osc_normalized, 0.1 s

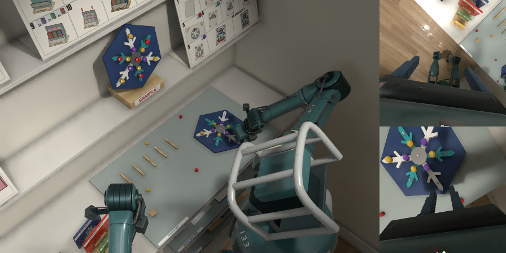R 205 -538 61, 22 -26 -94, -77 -64 0, 32. L 401 115 388, 0 0 -100, 0 -100 0, 110. Base. Camera 139 481 1354, 18 -61 -77, -96 -27 -1

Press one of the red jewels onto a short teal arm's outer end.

[-0.102, 0.005, -0.023, 0.027, 0.021, -0.056, 0.42, 0.000, 0.000, 0.000, 0.000, 0.000, 0.000, -1.00, 0.000, 0.000, 0.000]
